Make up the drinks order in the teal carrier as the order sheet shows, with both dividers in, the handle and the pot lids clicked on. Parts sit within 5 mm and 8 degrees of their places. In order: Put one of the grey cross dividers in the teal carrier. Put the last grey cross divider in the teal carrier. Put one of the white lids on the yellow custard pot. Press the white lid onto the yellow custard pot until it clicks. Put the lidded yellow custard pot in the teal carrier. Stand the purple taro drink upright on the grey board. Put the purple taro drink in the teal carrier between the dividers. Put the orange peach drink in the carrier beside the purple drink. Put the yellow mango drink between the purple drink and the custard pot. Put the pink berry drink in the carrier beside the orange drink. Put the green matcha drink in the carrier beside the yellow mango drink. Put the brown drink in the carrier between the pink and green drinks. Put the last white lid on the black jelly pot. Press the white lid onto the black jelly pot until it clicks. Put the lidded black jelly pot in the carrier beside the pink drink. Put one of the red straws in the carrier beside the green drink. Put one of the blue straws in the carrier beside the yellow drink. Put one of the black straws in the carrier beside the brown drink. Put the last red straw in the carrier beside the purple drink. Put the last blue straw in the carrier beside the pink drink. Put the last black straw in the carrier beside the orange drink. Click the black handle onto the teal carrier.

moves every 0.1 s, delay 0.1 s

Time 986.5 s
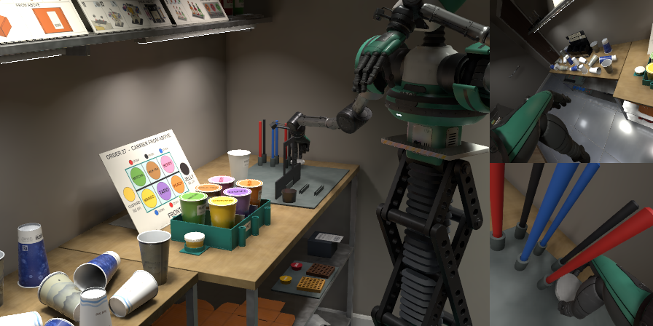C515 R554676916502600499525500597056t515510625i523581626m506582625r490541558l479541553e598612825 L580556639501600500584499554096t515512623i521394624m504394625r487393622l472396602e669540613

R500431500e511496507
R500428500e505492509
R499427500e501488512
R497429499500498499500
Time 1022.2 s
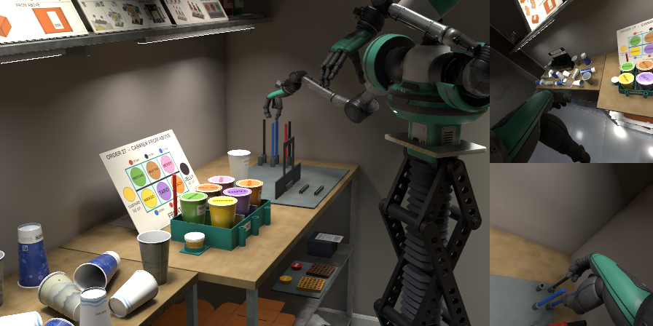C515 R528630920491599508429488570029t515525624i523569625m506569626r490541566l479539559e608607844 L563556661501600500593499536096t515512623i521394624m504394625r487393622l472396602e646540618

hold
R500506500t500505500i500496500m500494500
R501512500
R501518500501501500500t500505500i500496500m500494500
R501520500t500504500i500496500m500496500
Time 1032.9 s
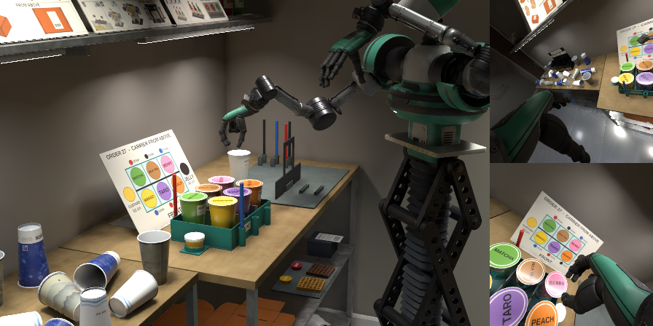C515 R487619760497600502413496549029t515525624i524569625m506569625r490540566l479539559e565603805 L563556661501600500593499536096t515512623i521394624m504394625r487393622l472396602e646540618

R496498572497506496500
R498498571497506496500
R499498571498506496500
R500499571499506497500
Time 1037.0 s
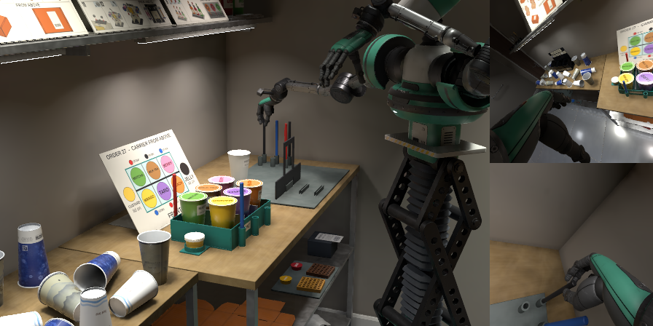C515 R519640938494599511450488586012t515533624i524560625m506560625r490540565l479539559e594588852 L563556661501600500593499536096t515512623i521394624m504394625r487393622l472396602e645540618

Rt499501501r500500497l500501497
Rt501508497m500497499
Rt501508497i500499500l501500499
Rt501508497
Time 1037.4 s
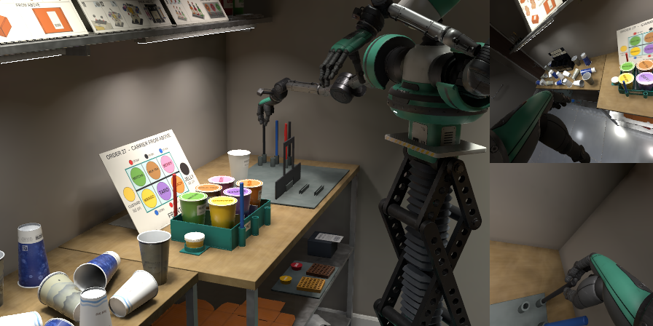C515 R519640938494599511450488586006t515537623i523558624m506558624r490540563l478540557e594588852 L563556661501600500593499536096t515512623i521394624m504394625r487393622l472396602e646540618

Rt501508497
Rt500508497
Ri500497499
hold
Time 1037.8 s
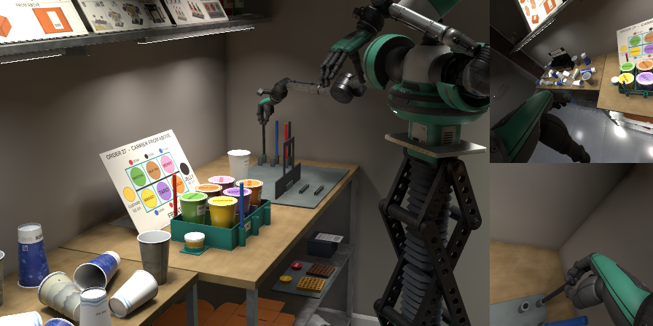C515 R519640938494599511450488586004t515540622i524559625m506559625r490540563l479539557e594588852 L563556661501600500593499536096t515512623i521394624m504394625r487393622l472396602e646540618

hold
Rt501505498
hold
hold
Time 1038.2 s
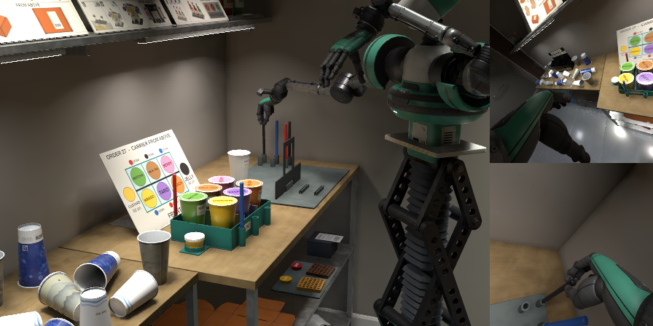C515 R519640938494599511450488586003t515541621i524559625m506559625r490540563l479539557e594588852 L563556661501600500593499536096t515512623i521394624m504394625r487393622l472396602e646540618

R500489500
R500477500
R500467500
R498465497
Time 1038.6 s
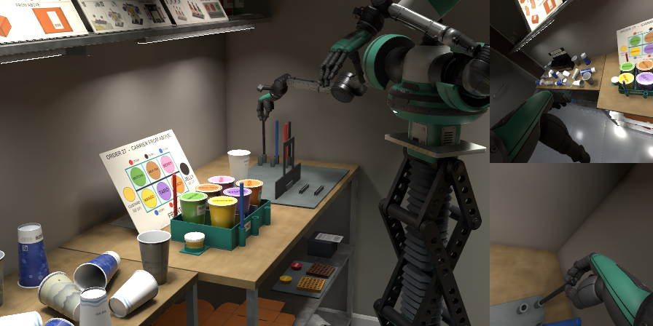C515 R519633938494599511450488586003t516541621i524559625m506559625r490540563l479539557e596587853 L563556661501600500593499536096t515512623i521394624m504394625r487393622l472396602e645540618

R487467485500498500500
R475472472500496500500e499497501
R465478460501494500500e496498500
R460483453501493500500
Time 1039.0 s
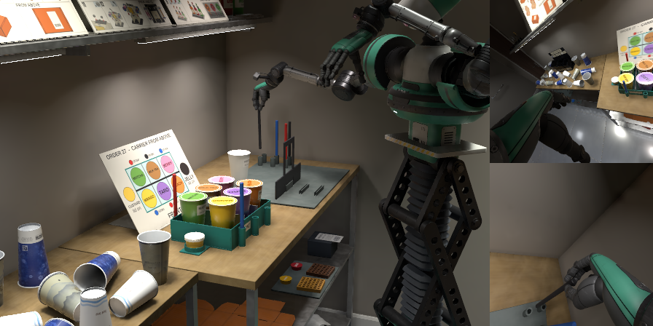C515 R512621930493599511447487584004t516541621i524559625m506559625r490540563l479539557e596586854 L563556661501600500593499536096t515512623i521394624m504394625r487393622l472396602e646540618

R459486449502493500500
R460488448502493500500
R462489447502493500500
R463490447503493500500
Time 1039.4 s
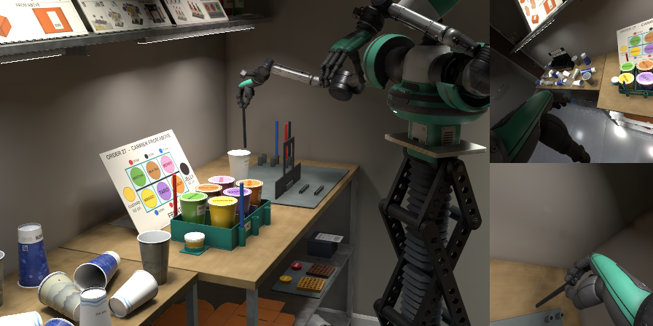C515 R495616909492599514439484578004t516540621i524559625m506559625r490540563l479539557e592586852 L563556661501600500593499536096t515512623i521394624m504394625r487393622l472396602e645540618

R464491445503493500500
R465491444503493500500
R467492443503493500500
R468492443503493500500
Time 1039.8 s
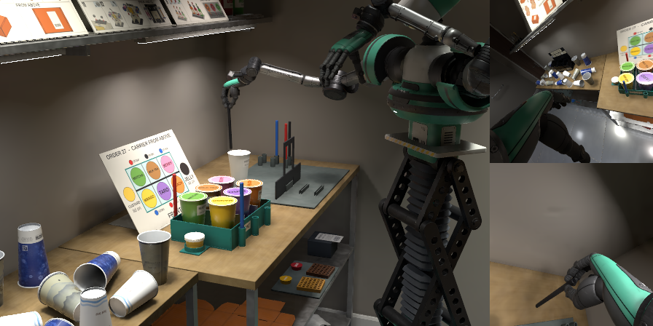C515 R478612883491598519431480570004t516540621i524559625m506559625r490540563l479539557e583585848 L563556661501600500593499536096t515512623i521394624m504394625r487393622l472396602e645540618

R470493442502492501500
R472493442502492501500
R473493441501493501500
R474493440500493501500
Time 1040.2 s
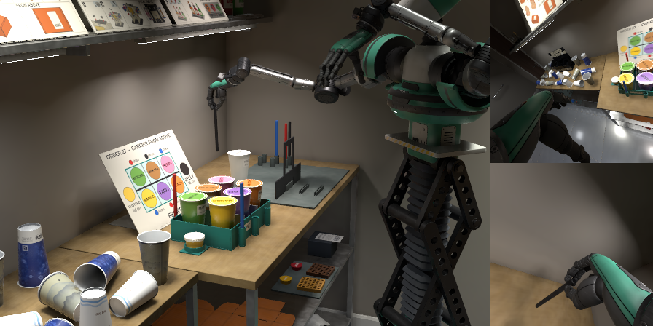C515 R467609862489597521425478562004t516540621i524559625m506559625r490540563l479539557e576587841 L563556661501600500593499536096t515512623i521394624m504394625r487393622l472396602e645540618

R476493439500492501500
R478494439500492501500
R480494438499492501500
R482495438498492500500
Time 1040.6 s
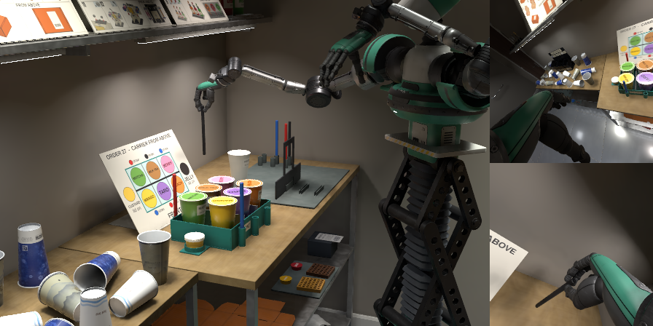C515 R457606836485597520419477554004t516540621i524559625m506559625r490540563l479539557e566588829 L563556661501600500593499536096t515512623i521394624m504394625r487393622l472396602e645540618

R483496438497492500500
R484497437497492501500
R486498436497492501500
R488498436497492500500
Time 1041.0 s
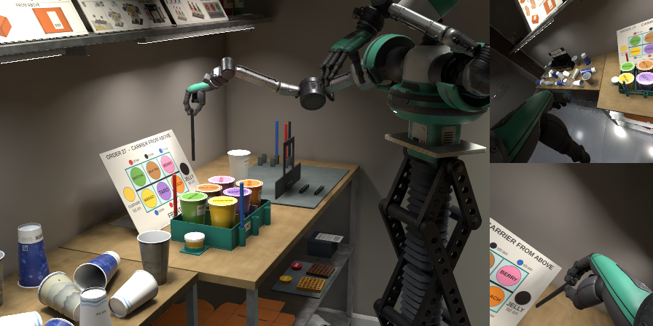C515 R449605806483598514413478544004t516540621i524559625m506559625r490540563l479539557e557588812 L563556661501600500593499536096t515512623i521394624m504394625r487393622l472396602e645540618

R490499436497492500500e487492469
R492501436497492500500
R493504436497493500500
R494507436498493500500
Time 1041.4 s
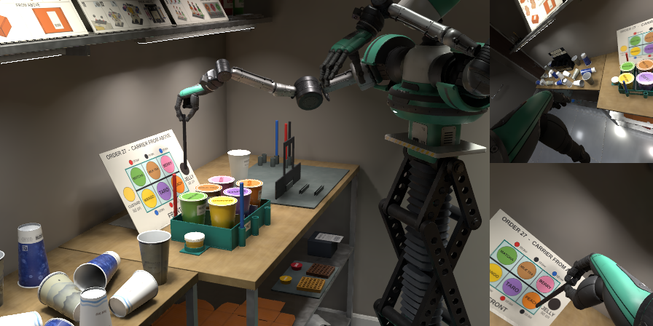C515 R445605782482598508409480535004t516540621i524559625m506559625r490540563l479539557e554585802 L563556661501600500593499536096t515512623i521394624m504394625r487393622l472396602e645540618

R496512439499493501500
R498516445499494501500
R499521458499495501500
R500525471
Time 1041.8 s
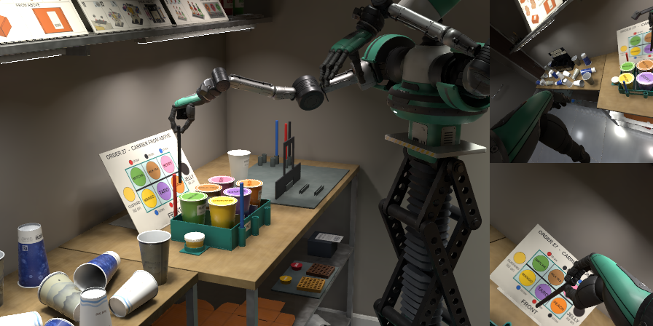C515 R444612755481598505406480526004t516540621i524559625m506559625r490540563l479539557e552583785 L563556661501600500593499536096t515512623i521394624m504394625r487393622l472396602e645540618

R500526485
R500524494500499500500
R500515500
R500507501
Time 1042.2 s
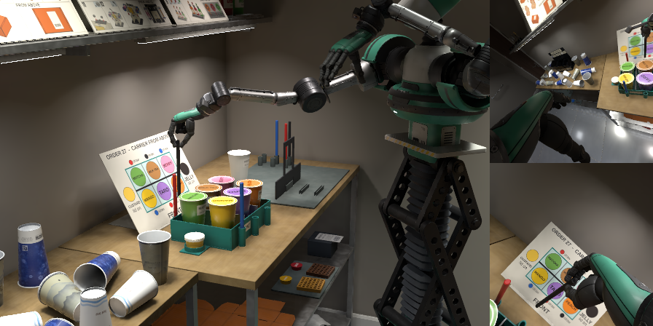C515 R444621751481598505405480525004t516540621i524559625m506559625r490540563l479539557e553584781 L563556661501600500593499536096t515512623i521394624m504394625r487393622l472396602e645540618

hold
hold
hold
R509502496
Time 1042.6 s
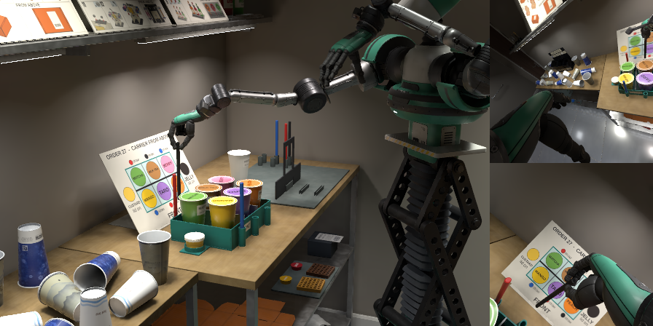C515 R444621751481598505405480525004t516540621i524559625m506559625r490540563l479539557e553584781 L563556661501600500593499536096t515512623i521394624m504394625r487393622l472396602e645540618

R518505492
R524507490
R524507490
R517509492
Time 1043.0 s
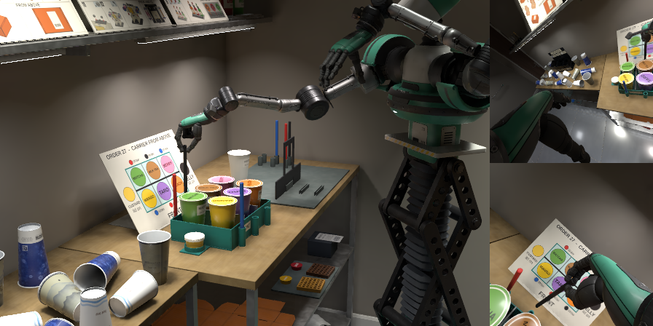C515 R451624748481598505405480525004t516540621i524559625m506559625r490540563l479539557e556591785 L563556661501600500593499536096t515512623i521394624m504394625r487393622l472396602e646540618

R508511496
R502513499
R500515500
R500522499
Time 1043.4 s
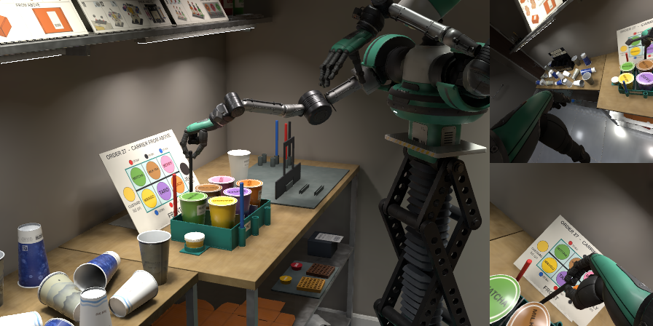C515 R454629747481598505405480525004t516540621i524559625m506559625r490540563l479539557e558596786 L563556661501600500593499536096t515512623i521394624m504394625r487393622l472396602e646540618

R500528499
R500528498501500500500
R500523498
R501513499
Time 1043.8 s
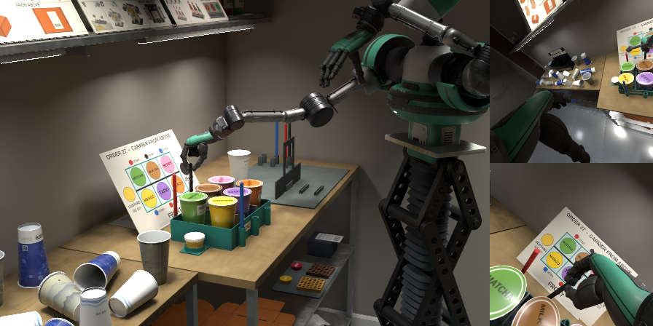C515 R454639746481598506405480525004t516540621i524559625m506559625r490540563l479539557e559597784 L563556661501600500593499536096t515512623i521394624m504394625r487393622l472396602e645540618

hold
hold
hold
R499500500t500504499i499498499m500498499
R499499500t500501500i500499500m500499500
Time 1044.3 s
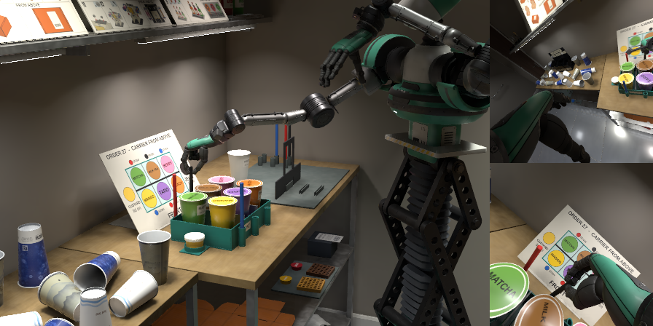C515 R454641746481598506405480525003t516541621i524559625m506559625r490540563l479539557e560598783 L563556661501600500593499536096t515512623i521394624m504394625r487393622l472396602e646540618

R500498500t500499500i500501500m500501500
R500495500t500499500i500501500m500501500
R500487500t500498500i500502500m500502500e497496505
R501476502t500497500i500502500m500503500
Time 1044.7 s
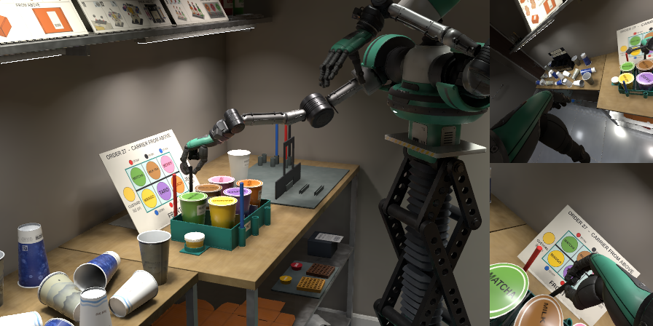C515 R454640746481598506405480525007t516539622i524561625m506561625r490540563l479539557e559597784 L563556661501600500593499536096t515512623i521394624m504394625r487393622l472396602e645540618

R502464508t500493501i500506500m500507500r500500501
R505458516t500491502i500506500m500507500r500500502l500500502
R510465534500500499500t500491502r500500502
R515479551499500497500t500493501i500502500r500500502l500500502
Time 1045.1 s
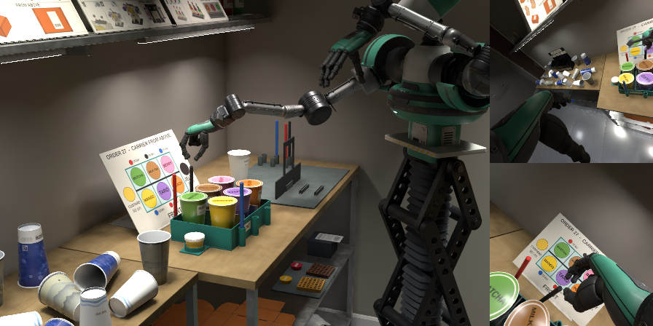C515 R455627749481598506405480525019t515533623i524566625m506567625r490540564l479539557e558596789 L563556661501600500593499536096t515512623i521394624m504394625r487393622l472396602e645540618

R518489561499500496500
R519493562499500495500r500500501
R520495561499500494500t500498501
R521496560499500493500e517498546
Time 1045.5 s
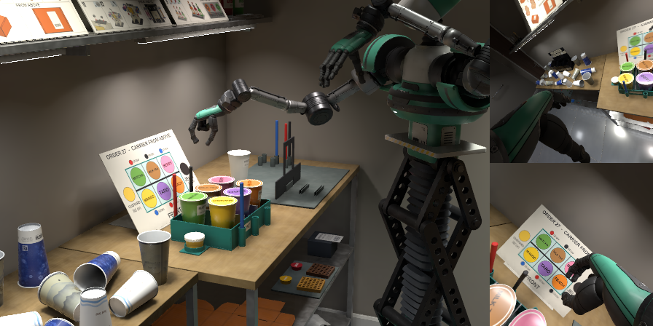C515 R462621772485599504405484525027t515526624i524568625m506569625r490540566l479539559e563600807 L563556662501600500593499536096t515512623i521394624m504394625r487393622l472396602e646540618

R522497560498500493500
R523498561498500493500
R523498560498500493500
R524498559499500493500
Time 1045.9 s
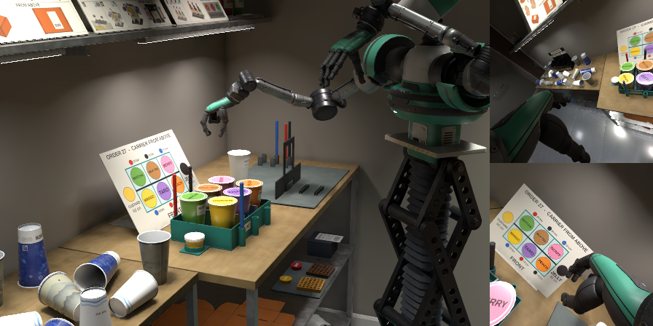C515 R471619797494600502404493525029t515525625i524568625m506569625r490540566l479539559e571599826 L563556661501600500593499536096t515512623i521394624m504394625r487393622l472396602e646540618

R525499559499500494500
R526499558499500495500
R527499557499500496500
R528499556
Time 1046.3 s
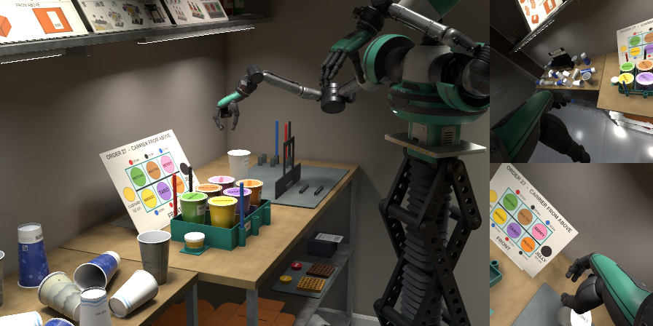C515 R482619821502600500403502526029t515525625i524568625m506569625r490540566l479539559e582596841 L563556661501600500593499536096t515512623i521394624m504394625r487393622l472396602e646540618

R529499556
R529500555
R530501555500500501500
R531501555501500502500
